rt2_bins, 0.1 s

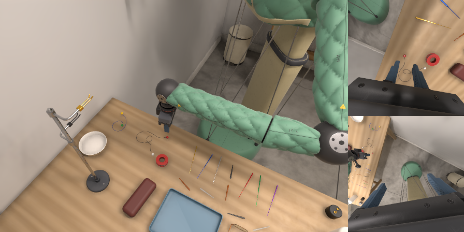R 443 39 562, 0 0 -100, 0 -100 0, 110. L 573 390 110, 0 0 -100, 41 91 0, 34. Camera 649 914 880, -11 -59 -80, -99 16 2

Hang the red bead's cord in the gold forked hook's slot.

0 128 128 128 128 128 128 0 128 127 116 128 127 128 175
